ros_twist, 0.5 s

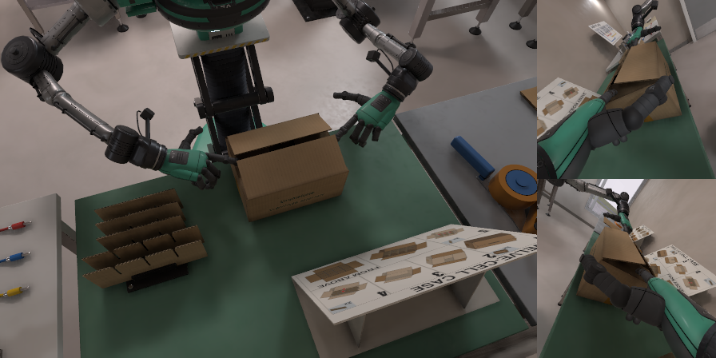R 485 -146 73, 10 29 -95, 32 90 31, 38, tips 115 41 50, 27 144 97, 5 45 116, -11 46 115, -21 38 54. L 487 242 82, 10 -23 -97, -42 87 -26, 38, tips 115 -41 51, 27 -143 97, 5 -44 116, -11 -45 114, -17 -40 55. Base. Camera 965 -134 812, -50 15 -85, 30 95 -1

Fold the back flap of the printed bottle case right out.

right_twist: {linear: {x: 0.000, y: 0.003, z: -0.040}, angular: {x: 0.00, y: 0.00, z: 0.00}}
right_gripper: {position: 0.038}
right_thumb: {thumb_x: 0.000, thumb_y: 0.000, thumb_z: 0.000}
right_index: {index_x: 0.000, index_y: -0.005, index_z: 0.005}
right_middle: {middle_x: 0.000, middle_y: 0.000, middle_z: 0.000}
right_ring: {ring_x: 0.000, ring_y: 0.000, ring_z: 0.000}
right_little: {little_x: 0.000, little_y: 0.000, little_z: 0.000}
left_twist: {linear: {x: -0.001, y: -0.026, z: -0.001}, angular: {x: 0.00, y: 0.00, z: 0.00}}
left_gripper: {position: 0.038}
left_thumb: {thumb_x: 0.000, thumb_y: 0.000, thumb_z: 0.000}
left_index: {index_x: 0.000, index_y: 0.000, index_z: 0.000}
left_middle: {middle_x: 0.000, middle_y: 0.000, middle_z: 0.000}
left_ring: {ring_x: 0.000, ring_y: 0.000, ring_z: 0.000}
left_little: {little_x: 0.000, little_y: 0.000, little_z: 0.000}
cmd_vel: {linear: {x: 0.000, y: 0.000}, angular: {z: 0.000}}
